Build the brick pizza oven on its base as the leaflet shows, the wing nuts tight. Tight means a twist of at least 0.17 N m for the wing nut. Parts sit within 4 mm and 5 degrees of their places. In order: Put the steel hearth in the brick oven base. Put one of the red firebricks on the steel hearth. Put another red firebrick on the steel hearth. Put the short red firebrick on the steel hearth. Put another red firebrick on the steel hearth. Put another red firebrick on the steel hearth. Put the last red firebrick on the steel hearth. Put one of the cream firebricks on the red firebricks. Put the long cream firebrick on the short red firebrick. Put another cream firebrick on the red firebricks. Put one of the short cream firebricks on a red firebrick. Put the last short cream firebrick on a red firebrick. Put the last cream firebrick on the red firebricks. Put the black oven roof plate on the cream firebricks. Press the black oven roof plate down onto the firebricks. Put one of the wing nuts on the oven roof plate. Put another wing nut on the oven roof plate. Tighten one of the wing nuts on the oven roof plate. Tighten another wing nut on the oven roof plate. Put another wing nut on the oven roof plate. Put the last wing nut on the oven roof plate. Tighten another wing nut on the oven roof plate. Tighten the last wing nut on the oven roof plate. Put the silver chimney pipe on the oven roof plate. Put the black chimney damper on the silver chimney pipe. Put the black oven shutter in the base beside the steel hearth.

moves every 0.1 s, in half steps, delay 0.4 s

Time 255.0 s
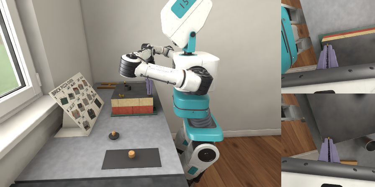C522 R509595550500600500413500549003e561543602 L511595481500600500401500511003e487533409

R498502499500614500500 L500502500499614502500
R498502499500614500500 L500502500500614500500
R498502499500612500500 L500502500500614500500e502494501
R498502499500612500500 L500502500500614500500
R498502499500614500500 L500502500500612500500e499508502
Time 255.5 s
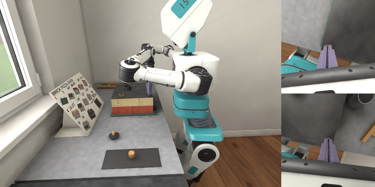C522 R509595550500600500502500600003e561541602 L511595481500600500464500593003e486539411

R498502499500614500500 L500502500500612500500e502494501
R498502499500612500500 L500502500500614500500e501492498
R498502499500612500500 L501502498500614500500
R498502499500604500540e503492500 L501502498500606500540
R498502499500564500540 L501502498500566500540
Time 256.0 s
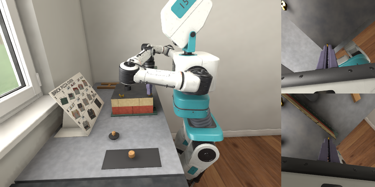C522 R509595549500600500589500545003e561541602 L511595481500600500565500576003e485541411

R500502500500522500540 L500502500500522500540
R500502500500504500540 L500502500500502500531
R500502500500500500520
hold
R500498500500492500500 L499500502500492500500
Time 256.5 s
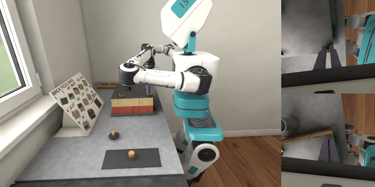C522 R509595549500600500594500465013e562539602 L511595480499600500600501503024e485542412

R500496500500452500500 L499498502500452500500e502484497
R500496500500410500500 L500496500500410500500
R500498500500390500500 L501496498500392500500
R500500500500388500500 L500498500500388500500
R500500500500388500500e500498500 L500500500500386500500e505474493
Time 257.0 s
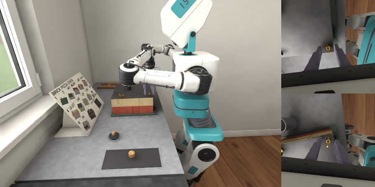C522 R509595549500600500596500472044e562540602 L511595481500600500599500510044e485542412

R500500500500388500500 L500500500500388500500
R500500500500386500500 L500500500500388500500
R500500500500386500500 L500500500500388500500e506474495
R500500500500388500500 L500500500500388500500
R500500500499388502500 L500500500500388500500
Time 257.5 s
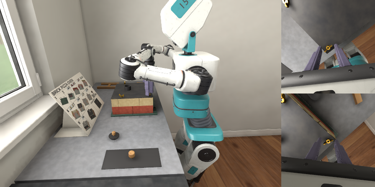C522 R509594549500600500573500568044e561541602 L511595480500600499542501591044e486536410

R499500502500388500500e503502500 L500500500500388500500e511468495
R499500502500388500500 L500500500500388500500
R500500500500388500500 L501500498500386500500
R500500500500388500500 L500500500500386500500e512468496
R500500500500388500500 L500500500500388500500
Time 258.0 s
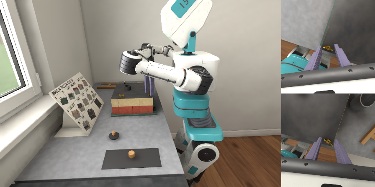C522 R509595549500600500475500597044e561542602 L511595480500600500441501580044e488530409

R500500500500388500500 L500500500500388500500
R500502500500388500500e500500500 L500500500500388500500e517466500
R500500500500388500500 L500500500500388500500
R501498498500388500500 L500500500500388500500e522464501
R500500500500386500500 L500500500500388500500
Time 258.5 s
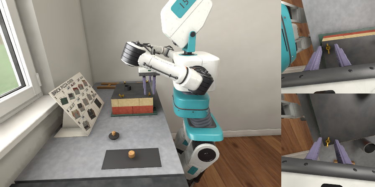C522 R509594549499600500403499524044e561543602 L511595480500600500401500486044e491521408

R500500500500386500500 L500498500500388500500e525462503
R500500500501388498500 L500500500501388498500
R500500500501388498500e497498498 L500500500502388501500e528460505
R500500500500388500500 L500500500500388500500
R500500500500388500500 L502500501500388500500e536460511
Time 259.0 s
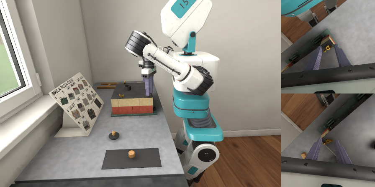C522 R509594549499600499433499426044e561544602 L511595480500600500466500406044e497511409

R500502500500396500460 L500500500500396500460
R500500500500436500460 L500498500502436501460
R500500500500478500460 L500498500502478501460
R500500500500496500468
hold
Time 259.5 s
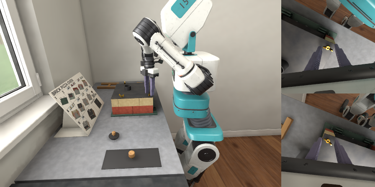C522 R509595549500600500532500405044e560545602 L511595481500600500566500424044e505500411

L500502500498502499477
hold
L500502500500500500500
hold
hold
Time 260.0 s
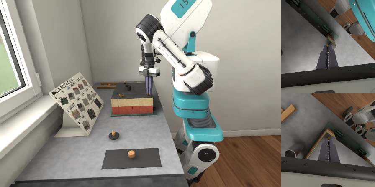C522 R509594549500600499550499413003e560545602 L511594481499600500579501438003e508497411

R500500500500548500500e503492500 L501502498500548500500e485514494
R500500500500596500500 L501502498500596500500
R500500500500612500500 L501502498500612500500e464540489
R501500498500612500500 L501502498498612499500
R501500498500612500500 L501502498498614499500e469540493
R501500498500612500500 L501502498500614500500
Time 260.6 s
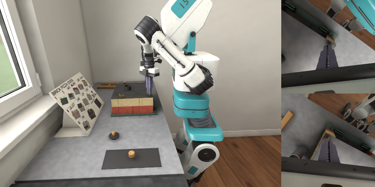C522 R509594549500600500526500403003e560545602 L511595481499600500561501421003e507499411

R501500498500612500500 L501502498500614500500
R500500497500612500500e503492500 L501502498498612499500e477538498
R500500497500612500500 L501502498498612499500
R500500497500612500500 L501502498500614500500e482534502
R500500497500612500500 L501502498498614499500
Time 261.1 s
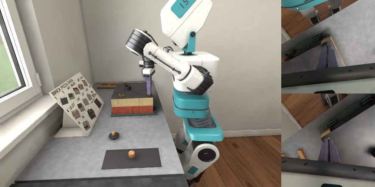C522 R509595550500600500428500431003e560544602 L511595481500600500459500409003e498510408

R500500497502614501500 L501502498498612499500
R500500497502614501500 L501502498498612499500e486532502
R498500499500612500500 L501502498498612499500
R498500499500612500500e503490500 L501502498500612500500
R498500499502612501500 L501502498500612500500
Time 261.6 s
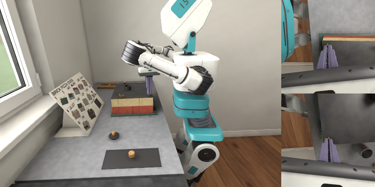C522 R509595550500600500405500530003e561543602 L511595481500600500400500492003e492520408

R498500499502612501500 L501502498498614499500e491526506
R498500499500612500500 L501502498498614499500
R498500499500614500500 L501502498500612500500
R498502499500614500500 L500502500500612500500e494524505
R498502499500612500500 L500502500500612500500
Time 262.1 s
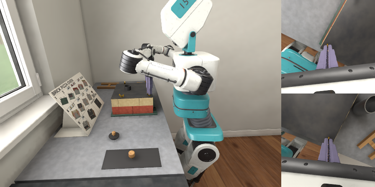C522 R509595550500600500481500598003e561542602 L511595481500600500445500584003e488529409

R498502499500612500500 L500502500500612500500
R498502499500612500500e503492500 L500502500500614500500e495522504
R498502499500612500500 L500502500500614500500
R500502500500614500500 L500502500500612500500
R500502500500606500540 L500502500500604500540
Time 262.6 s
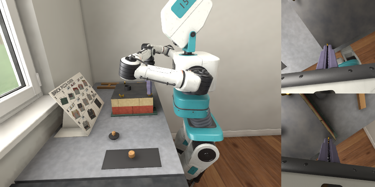C522 R509595549500600500577500563003e561541602 L511595481500600500547500588003e486536410

R500502500500564500540 L500502500500566500540
R500502500500522500540 L500502500500522500540
R500502500500504500540 L500502500500502500540
R500500500500500500528 L500502500500500500531
hold
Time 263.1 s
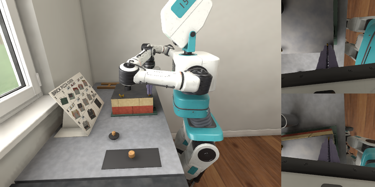C522 R509595549500600500595500469003e562540602 L511595480499600500600501507003e485542412

R500500500500490500500 L500500500500490500500
R500500500500452500500e498494499 L500498500500450500500e503486492
R500500500500410500500 L500498500500410500500
R500498500500390500500 L500500500500392500500
R499500502500388500500 L500500500500388500500e503478492
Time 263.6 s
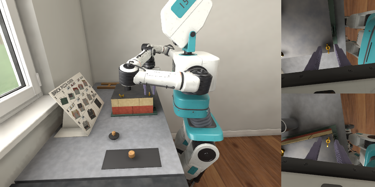C522 R509595549500600500594500465043e562540602 L511595480500600500600500503044e485543412

R499500502500388500500 L500500500500388500500
R500500500500388500500 L500500500500388500500e506472495
R500500500500388500500 L500500500500388500500
R500500500500388500500e502498501 L500500500500386500500
R500500500500388500500 L500500500500386500500
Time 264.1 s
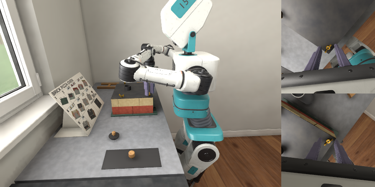C522 R509595549500600500586500551043e561541602 L511595480500600499561501580044e486538411

R500500500500386500500 L500500500500388500500
R500502500500386500500 L500500500500388500500e511470495
R500500500500388500500 L500500500500388500500
R500500500499388502500e506502502 L500498500500388500500
R500500500498388499500 L500500500500388500500
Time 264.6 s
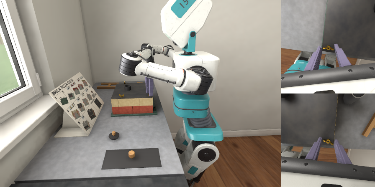C522 R509595549500600501496500600043e561541602 L511595480500600500458500591044e487531409

R500500500500388500500 L500500500500388500500e514466498
R500500500500388500500 L500500500500388500500
R500500500500388500500 L500500500500388500500
R500500500500388500500 L500500500500388500500e519466501
R500500500500388500500e498500499 L500500500500388500500
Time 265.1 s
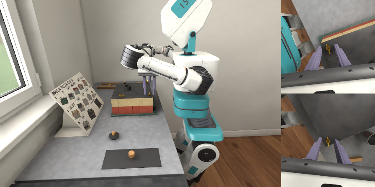C522 R509595549500600500410500544043e561542602 L511595480500600500400500507044e490524408

R501500498500388500500 L500498500500388500500
R500500500500386500500 L500500500500388500500
R500500500500386500500 L500500500500388500500e528462502
R500500500500388500500e497500498 L500500500500388500500
R500500500500388500500 L502500501502388501500
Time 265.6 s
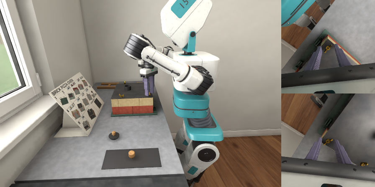C522 R509595549499600500418499443043e561544602 L511595480500600500446500416044e495513408

R500500500500388500500 L500500500502388501500
R500502500500396500460e498500499 L500500500500396500460e535464510
R500500500502436501460 L500498500501436498460
R502498501502478501460 L500498500500478500460
R500500500500496500465 L498500499500496500460
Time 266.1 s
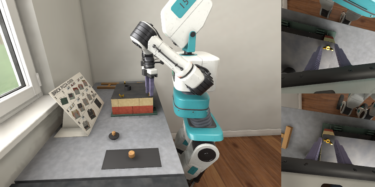C522 R509595549500600499512499401043e560545602 L511595480499600500548500413044e502503410

hold
hold
hold
hold
R500502500500548500500 L500502500500548500500
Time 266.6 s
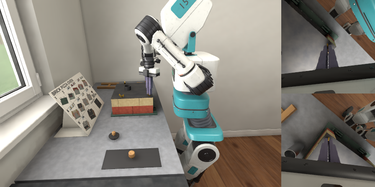C522 R509595549500600499550500413003e560545602 L511595481500600500579500439003e507498412

R500502500500596500500 L500502500500596500500e466532489
R500502500500612500500 L501502498501612498500
R500502500500612500500 L501502498500614500500e468540490
R498502499500612500500 L501502498498612499500
R498502499500612500500e500496500 L501502498498612499500
R498502499500612500500 L501502498498614499500
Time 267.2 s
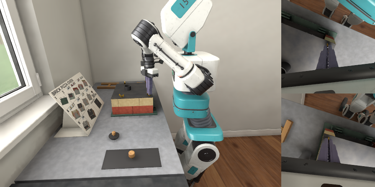C522 R509595550500600500505500400003e560545602 L511595481499600500543500410003e504502410

R498502499500614500500 L501502498498612499500e478536499
R498502499499614502500 L501502498498612499500
R498502499499612502500e504492501 L501502498498612499500e481534499
R498502499500612500500 L501502498498612499500
R498502499500612500500 L501502498498612499500
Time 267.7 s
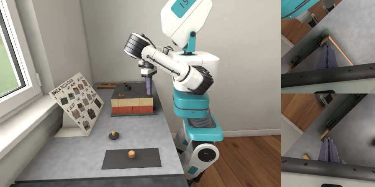C522 R509595550500600500415500447003e560544602 L511595481500600500441500420003e495513408

R498502499500612500500 L501502498498612499500e488532504
R498502499502614501500 L501502498498614499500
R498502499502614501500e503490500 L501502498498614499500
R498502499500612500500 L501502498498612499500e491526506
R498502499500612500500 L501502498499612502500
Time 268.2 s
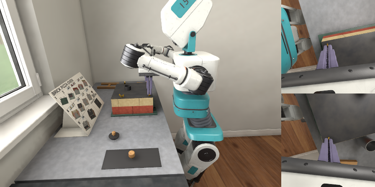C522 R509595550500600500413500550003e561543602 L511595481500600500401500513003e490523408

R498502499500612500500 L501502498499612502500
R498502499500612500500 L501502498497612500500e493524507
R498502499500614500500 L500502500497612500500
R498502499500614500500 L500502500500612500500
R498502499500612500500 L500502500500614500500e494522501
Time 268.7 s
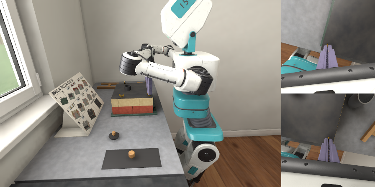C522 R509595550500600500503500600003e561541602 L511595481500600500465500594003e488531409

R498502499500612500500 L500502500500614500500
R498502499500612500500 L500502500500612500500
R498502499500612500500e503494500 L500502500500612500500
R500502500500606500540 L500502500500604500540
R500502500500566500540 L500502500500566500540
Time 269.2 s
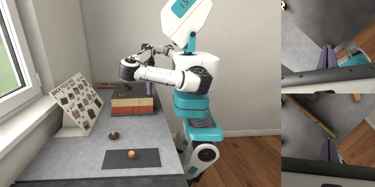C522 R509595549500600500589500545003e561541602 L511595481500600500566501575003e486537411

R500502500501522498540 L500502500500524500540
R500502500500502500540 L500502500500502500540
R500500500500500500526 L500500500500498500531
hold
R500500500500492500500 L500500500500492500500
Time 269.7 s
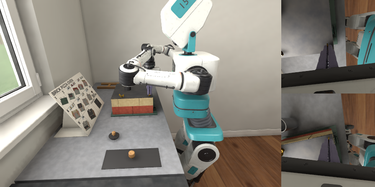C522 R509595549500600500594500465007e562540602 L511595480499600500600501503004e485543412

R500500500500452500500 L500500500500452500500e502484497
R500500500500408500500 L500500500500410500500
R500500500500390500500e498498499 L500500500500390500500
R500500500500388500500 L500500500500388500500
R500500500500388500500 L498500499500388500500e505474493
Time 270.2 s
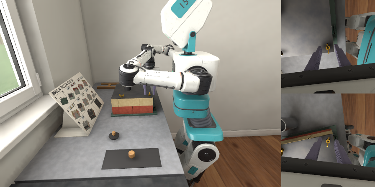C522 R509595549500600500596500471044e562540602 L511595480500600500600500510044e485543412

R500500500500388500500 L500500500500388500500
R500500500499388502500 L500500500500388500500
R500500500499388502500 L500500500500388500500
R499500502500388500500e500500500 L500500500500386500500e507472493
R499500502500388500500 L500500500500386500500
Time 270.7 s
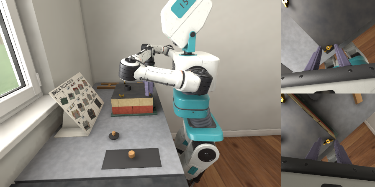C522 R509595549501600500573499568044e561541602 L511595480500600499542501591044e486537411

R498500499500388500500 L500500500500388500500
R500500500500386500500 L500500500500388500500e510472497
R500500500500386500500 L500500500500388500500
R500500500500388500500 L500500500500388500500
R500500500500388500500e502498501 L500500500500388500500e514466498
